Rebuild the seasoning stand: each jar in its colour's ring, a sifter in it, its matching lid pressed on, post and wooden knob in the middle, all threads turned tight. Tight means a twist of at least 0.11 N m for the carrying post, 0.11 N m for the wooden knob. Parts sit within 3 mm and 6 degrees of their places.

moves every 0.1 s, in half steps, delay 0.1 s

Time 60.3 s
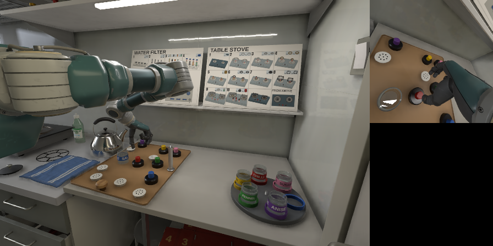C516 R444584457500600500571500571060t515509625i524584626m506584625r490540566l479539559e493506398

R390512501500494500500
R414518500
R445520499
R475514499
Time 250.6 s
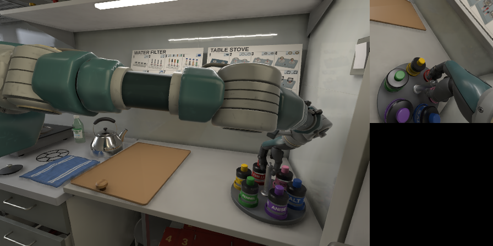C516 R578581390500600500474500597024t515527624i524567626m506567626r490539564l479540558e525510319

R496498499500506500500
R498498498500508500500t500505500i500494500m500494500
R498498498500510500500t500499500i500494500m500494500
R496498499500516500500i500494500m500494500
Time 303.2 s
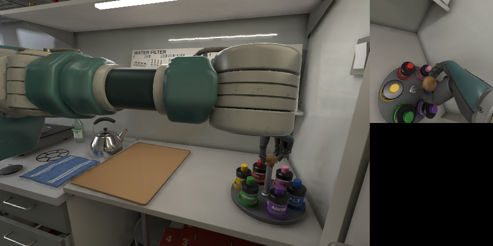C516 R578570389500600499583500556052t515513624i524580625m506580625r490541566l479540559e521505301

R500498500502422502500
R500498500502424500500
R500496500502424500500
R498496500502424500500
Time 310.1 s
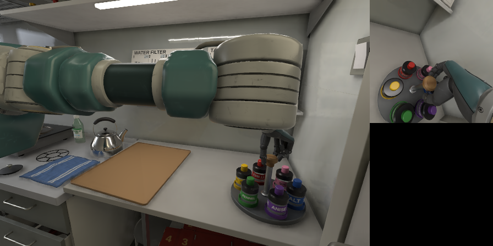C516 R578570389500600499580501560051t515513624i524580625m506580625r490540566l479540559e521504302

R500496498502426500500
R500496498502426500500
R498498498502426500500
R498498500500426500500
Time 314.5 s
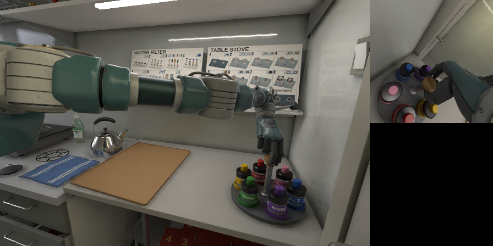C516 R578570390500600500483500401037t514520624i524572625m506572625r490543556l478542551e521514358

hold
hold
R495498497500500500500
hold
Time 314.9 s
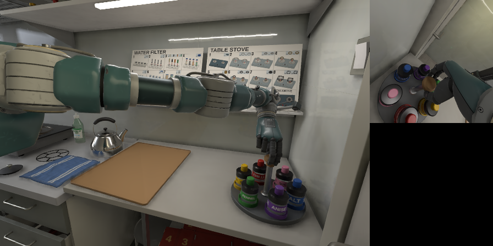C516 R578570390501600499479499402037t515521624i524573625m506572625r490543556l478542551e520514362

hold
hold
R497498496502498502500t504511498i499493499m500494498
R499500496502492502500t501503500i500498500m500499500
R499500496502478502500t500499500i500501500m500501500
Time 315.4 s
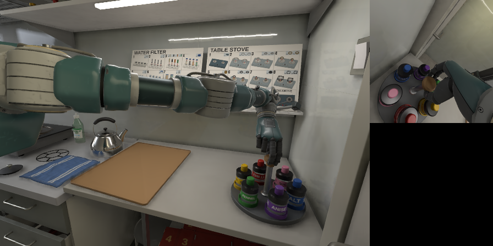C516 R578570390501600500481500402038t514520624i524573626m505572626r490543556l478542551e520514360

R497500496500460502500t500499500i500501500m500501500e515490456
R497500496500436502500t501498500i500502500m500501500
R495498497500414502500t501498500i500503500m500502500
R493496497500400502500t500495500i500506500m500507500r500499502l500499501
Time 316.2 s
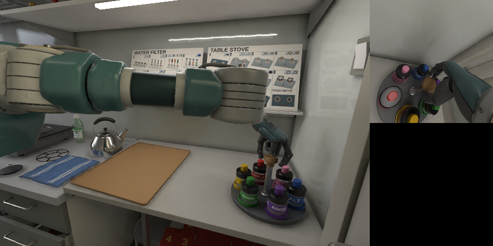C516 R578570389500600500582500443053t515512624i524580626m506580626r490540561l478540555e526509327

R498498498502392502500r500500502l501499504
R498498498502390502500t500501500r500500502l500500503
R498496498502392502500r500500502
R498496498502398500500r500500502
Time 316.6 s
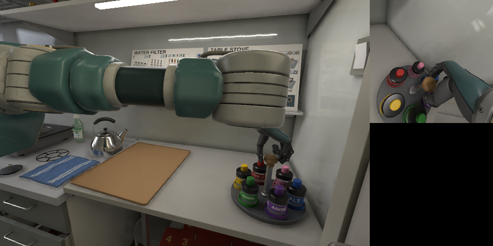C516 R578571389500600499600500506052t515513624i524580626m507580625r490540564l478539559e524506312

R498496500502406500500r500500502
R498498500502412502500
R500496500502420502500
R502496500502426502500
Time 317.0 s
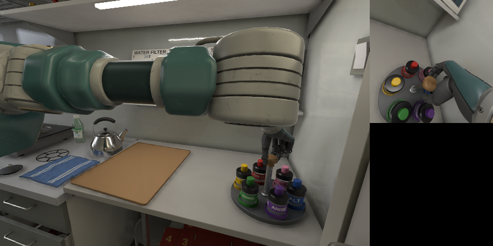C516 R578570389500600499571501570052t515513624i524580626m507580625r490540566l478539559e521503302

R500496500502428500500
R498498500502428500500
R498498498500426500500
R496498499500422500500
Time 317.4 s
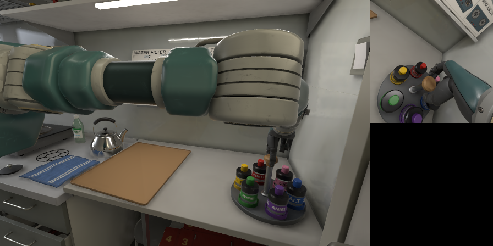C516 R579570389500600499529501596052t515513624i524580626m507580625r490540566l478539559e522504304

R496496501502412500500
R495494503502412500500
R495494503502442500500
R494498499500476500500e507504531
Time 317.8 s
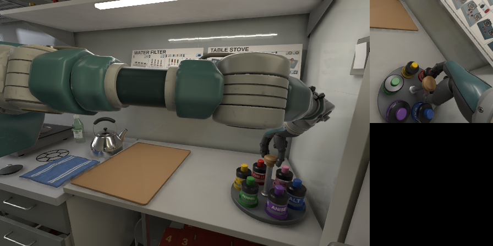C516 R578570390500600500476500597052t515513624i524580626m507580625r490540566l478539560e525508316

R495498495500496500500
hold
Ri499499499
R498498500500502500500t500505500i499494499m500496500
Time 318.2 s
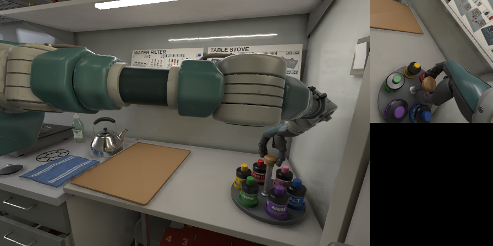C516 R578570389500600500475500597052t515513624i524580625m507580625r490540566l478539559e525507316

R498498498500506500500i500495500
R495498497500510500500t500505500i500496500m500496500
R495498497500510498500t500504500i500496500m500496500
R495498497500518500500t500504500i500496500m500496500
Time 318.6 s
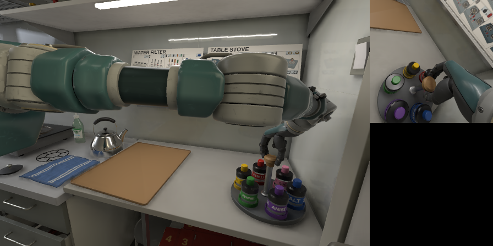C516 R578570389500600500480500598041t515519624i524574625m507575625r490540566l478539559e525507315

R498498498500530500500t500499500i500501500m500499500
R497498496500548500500t501506499i500498500m500498500
R497500496500564498500t501513498i499495499m499495499r500500497l501500497
R495498497500576498500t501517497i499492499m499493498
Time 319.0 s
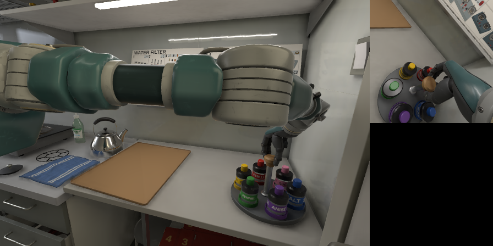C516 R578570389500600500510500600038t515521624i524574625m506574625r490540565l479539559e523505307

R496498499500578500500t501514497i499491498m500492497r500500497e491494465
R496498499500576500500t501515497i499489498m500490497r500500497l501501497
R496498499500574500500
R496498499500574500500t502516497m500491498r500500497l500500498
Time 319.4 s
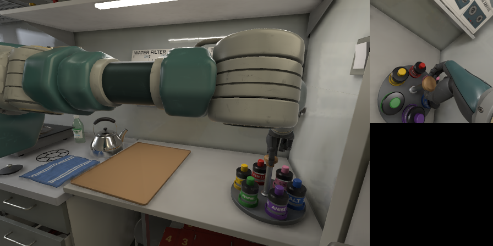C516 R578570389500600500558500581037t514521624i524573625m506573625r490540561l479540555e521503301

R496498499500576500500r500501497l500500498
R498498498500582500500
R498498498500592500500
R498498498500604498500r499501498l500501498
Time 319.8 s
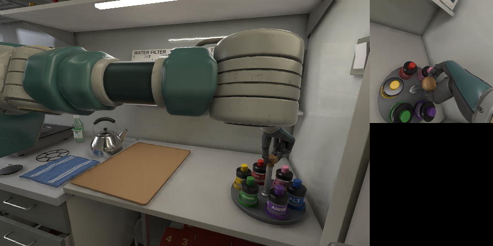C516 R578570389499600500593501538037t515521624i524573625m507573625r490541558l479540553e522504305

R498498500500610498500e520522574
R498498498500610498500
R498498498500610500500r500502499l500501499
R498498498498610500500e510518604
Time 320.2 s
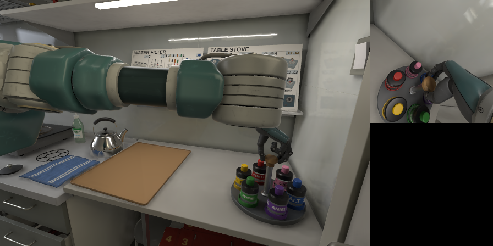C516 R578570389500600501593500464037t515521624i524572625m507572625r490542556l478541551e525509320

R498498498498610500500
R498496498498610498500
R496498499500610500500
R496498499500608500500
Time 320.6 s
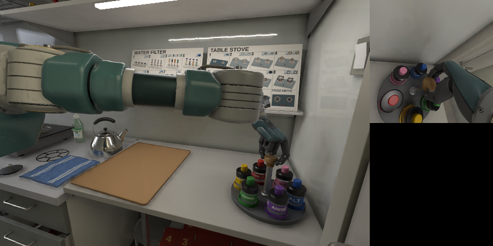C516 R578570389500600500552500414037t514520624i524572625m507572625r490543556l478542551e526511335

R495498497500598500500
R495500497500586500500
R495498497500568500500
R495498497500538500500
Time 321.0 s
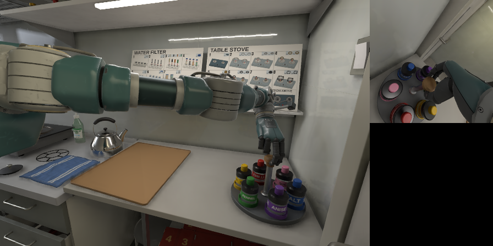C516 R578570390500600500489500401037t514521624i524572625m507572625r490543556l478542551e522514354

hold
R495498497500500498500t504518496
hold
hold
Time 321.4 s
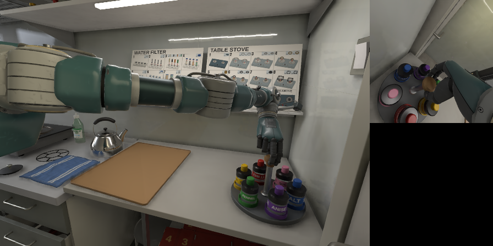C516 R578570390500600500479500402037t514521624i524572625m506572625r490543556l478542551e520514361

R495498497500498500500t503515497i499493499m500493498e498494509
R495500497500492500500t501506499i499497499m500497499
R495500497500478500500t500499500i500500499m500501500
R495500497500460500500t500499500i500501500m500501500
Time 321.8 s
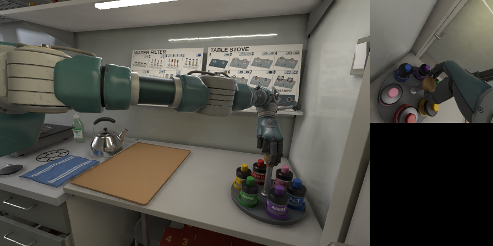C516 R578571390500600500482500402038t514520624i524573625m506573625r490543556l478542551e520513361

R497500496500434500500t500498500i500501500m500501500
R497498496500414500500t500498500i500502500m500502500
R495498497500400502500t499496500i500504500m500504500
R495498497500394502500t500495500i500505500m500505500r500499502l500499501e515480405
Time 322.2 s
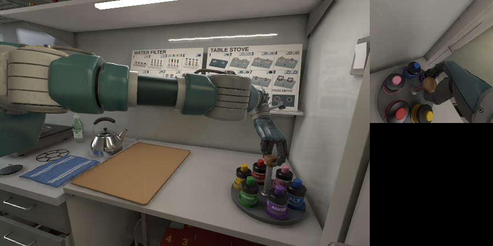C516 R578571389500600500538500408045t514517624i524576625m506576625r490543556l478542551e525512342

R496498499500392500500t501497500m500504500r500498506l501498505
R496498499500390500500r500499504l500499504
R496498499500390500500r500499506l501499506
R498498498502390502500r500499505
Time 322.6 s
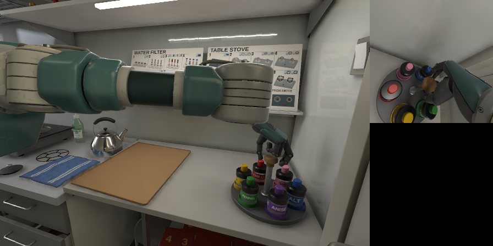C516 R578571389500600499592499460051t515514624i524579625m506580625r490541561l478540556e526508322

R498498498502392502500r500498503l501499504
R498496498502392502500r500500502
R498496498502398500500r500500501l500500501
R500496500502406500500
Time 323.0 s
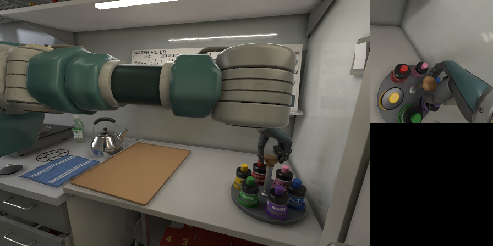C516 R578570389500600499595500532051t515513624i524580625m506580625r490540566l479539560e522504306

R500498500502414502500
R500496500502420502500
R500496498502424502500
R500496498502426500500
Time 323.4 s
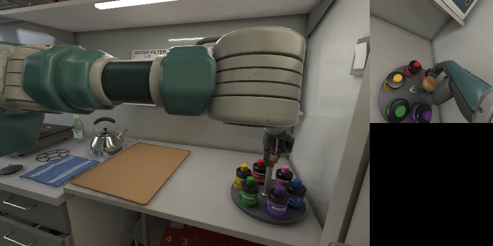C516 R578570389499600499562501578051t515513624i524580625m506580625r490540566l479539560e521503301

R500496500502428500500
R498496500502428500500
R496498501500422500500
R496498501500412500500
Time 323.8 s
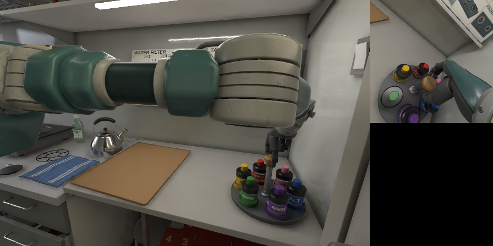C516 R579570389500600500523500597051t515513624i524580625m506580625r490540566l479539560e522504304

R496496501502412500500
R494494501504442499500
R494496499502476500500
hold
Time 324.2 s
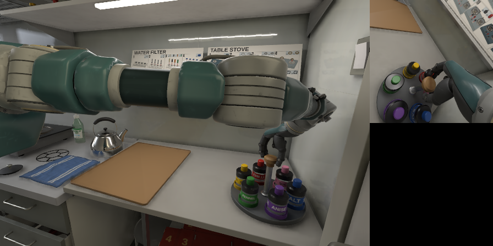C516 R578570390500600501475499597051t515513624i524580625m506580625r490540566l479539560e525507316

hold
Rt500501500m500499500
R498500498500504500500t500505500i500495500m500495500
R498500498500508500500
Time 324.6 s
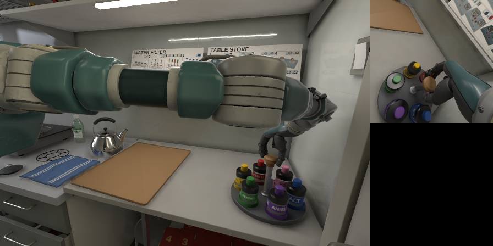C516 R578570389500600501476499597049t515515624i524578625m506578625r490540566l479539560e525507316

R497498496500510500500t500505500i500495500m500495500
R495498497500512500500t500504500i500496500m500495500
R496498499500522498500t500504500i500496500m500495500
R496498499500534498500t500500499i499500500m500499500
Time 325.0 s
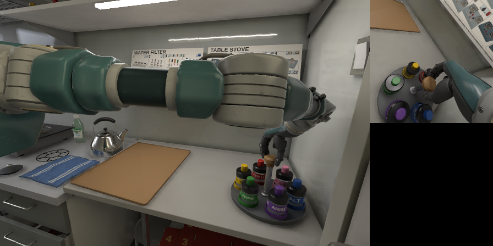C516 R578570389500600501483499598040t515519625i524574625m506574626r490540566l479539560e525507314

R497498496498554500500t501507499i499498500m500497499r500500499l500500499
R497500496498570500500t501514497i499495499m500494498r500500497l501500497
R497500496500578500500t502517497i499492499m499492497
R495498497500576500500m499491497r500500497l501501497
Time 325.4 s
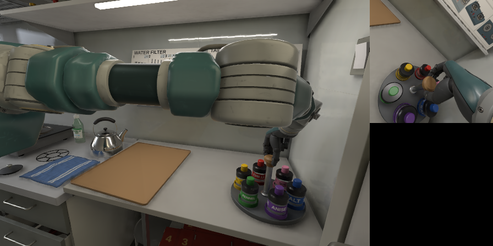C516 R578570389500600499528501596038t515521624i524574625m506573625r490540563l479539557e522504304

R496498499500574500500t501516497i499490498m500490497r500500497
R496498499500572500500l500500498
R496498499500572500500r500500497l500500498
R496498499500574500500
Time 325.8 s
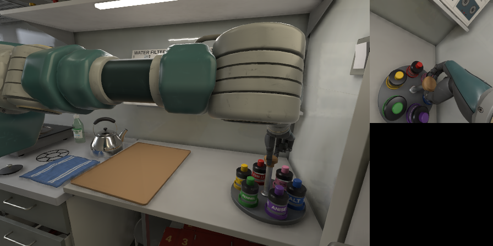C516 R578570389499600500571501571037t515521624i524574625m507573625r490540560l479540555e521502302

R496498499500582498500r500501497l500501498
R498498498500594498500
R498498498500604498500
R498498498500610500500r499501499l500501498
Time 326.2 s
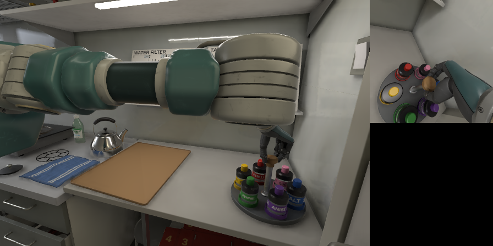C516 R578570389500600500599500516037t515521624i524573625m507573625r490541557l479541553e523505308

R498498498500610500500
R498498498498610500500e512530598
R498498498498610498500i499492499m499492498r500501499
R498498498498610498500
